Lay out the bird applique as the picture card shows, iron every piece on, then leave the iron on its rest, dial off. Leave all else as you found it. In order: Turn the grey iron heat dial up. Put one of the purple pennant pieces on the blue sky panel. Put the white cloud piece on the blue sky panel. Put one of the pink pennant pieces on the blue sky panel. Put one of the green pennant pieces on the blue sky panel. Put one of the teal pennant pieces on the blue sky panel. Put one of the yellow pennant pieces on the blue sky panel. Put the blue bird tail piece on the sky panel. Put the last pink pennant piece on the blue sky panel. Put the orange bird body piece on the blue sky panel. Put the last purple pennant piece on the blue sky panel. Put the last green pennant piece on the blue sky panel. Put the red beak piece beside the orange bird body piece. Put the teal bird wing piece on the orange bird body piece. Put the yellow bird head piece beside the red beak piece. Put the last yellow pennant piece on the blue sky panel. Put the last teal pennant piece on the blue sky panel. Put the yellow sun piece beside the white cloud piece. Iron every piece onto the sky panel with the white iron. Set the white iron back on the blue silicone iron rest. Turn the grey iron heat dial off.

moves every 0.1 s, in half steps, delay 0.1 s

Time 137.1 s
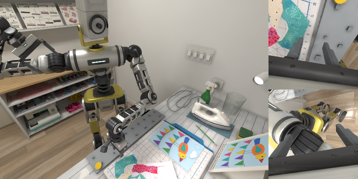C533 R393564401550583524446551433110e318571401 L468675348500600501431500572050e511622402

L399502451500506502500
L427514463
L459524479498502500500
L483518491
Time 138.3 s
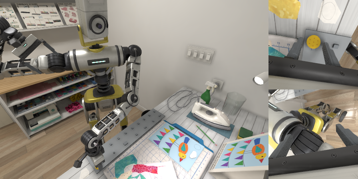C533 R392564401550583524446552433110e318571401 L448683338500600500434500576050e491617396

L498506500500500500477
hold
hold
hold
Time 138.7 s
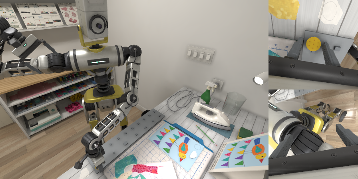C533 R392564401550583524446552433110e318571401 L448685338500600500434500575050e490617396

hold
hold
hold
hold
L502496500
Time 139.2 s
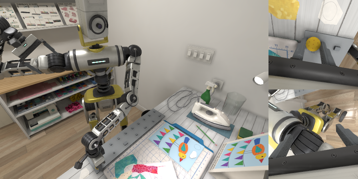C533 R393564401550583524446552433110e318571401 L448685338500600500434500575035e490617396

L502474500500500500490
L508452501
L547452508
L591466515e595514516
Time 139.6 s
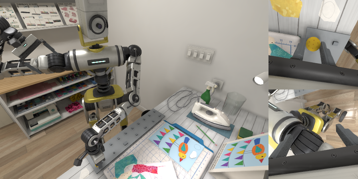C533 R392564401550583524446552433110e318571401 L450678338500600499435500576035e493617395

L616484522e607514526
L624496523
L626502523
L626502523
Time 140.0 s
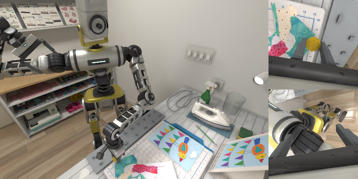C533 R392564401550583524446552433110e318571401 L479675343500600499434500575035e520621404

L626502523
L624500523
L624500523
L624500521
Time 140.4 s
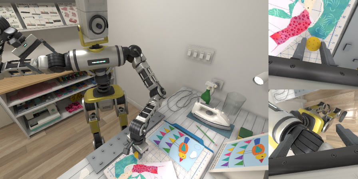C533 R392564401550583524446552433110e318571401 L507675349500600500434500575035e537619414

L624500521
L624500523
L624500521
L626502521
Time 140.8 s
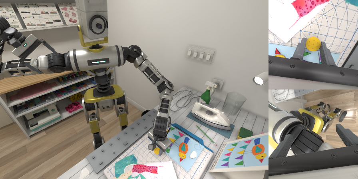C533 R393564401550583524446552433110e318571401 L535675353499600500434500576035e549614424

L624502523
L624500523
L624498521
L624500521
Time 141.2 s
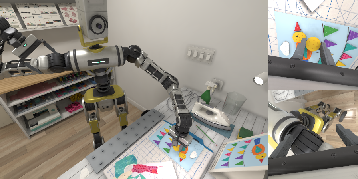C533 R393564401550583524446552433110e318571401 L559675358499600500434500576035e554610429

L624500521
L618502520
L587514515
L549524508
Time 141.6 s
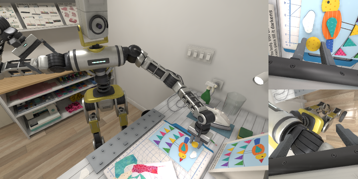C533 R393564401550583524446552433110e318571401 L585676362499600500434499575035e556605427

L522518502
hold
L500502500500498500500
hold
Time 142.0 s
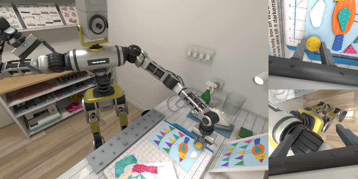C533 R392564401550583524446552433110e318571401 L590679363500600500434500575035e555605423

L500500500500500500500
L500502500
L500510502
L498518502500498500500
L498516502
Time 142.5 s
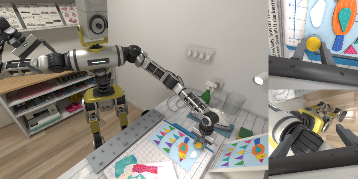C533 R392564401550583524446552433110e318571401 L590680363500600500434500575035e554606423

L500510500
L500506500
L500502500500500500510
L500500500500500500507
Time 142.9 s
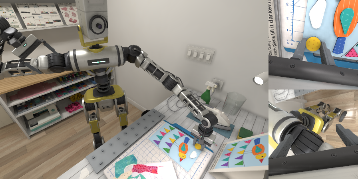C533 R393564401550583524446552433110e318571401 L590682363500600500433500575035e553606422

L500500500
hold
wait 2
L500496500
L502474502
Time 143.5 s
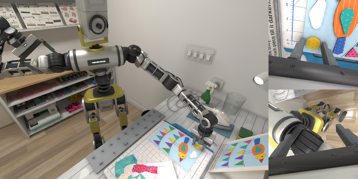C533 R393564401550583524446552433110e318571401 L590682363500600500433500575042e554606422

L507448509500496500518
L523426534500472500500
L542414562500446500500e546462575
L555414582500430502500
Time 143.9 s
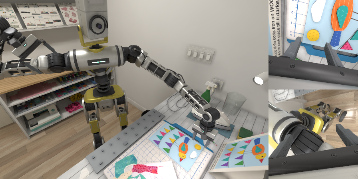C533 R392564401550583524446552433110e318571401 L592672367500600500427500568060e558603429

L561422593502424502500
L567430596502422502500
L569438599500420500500
L570448603500420500500
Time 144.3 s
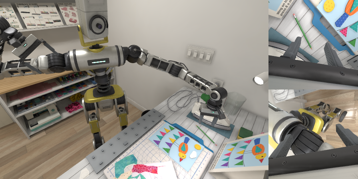C533 R392564401550583524446552433110e318571401 L605654386500600500402500518060e566594447

L573460608500420500500
L575472610500422500500
L572482605502426500500
L557490583502442500500
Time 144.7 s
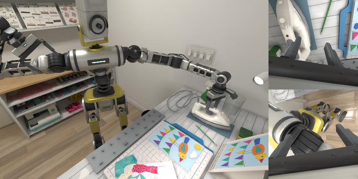C533 R392564401550583524446552433110e318571401 L622645410500600500409500458060e569585459

L539498557500462500500
L519500530500480500500
hold
hold
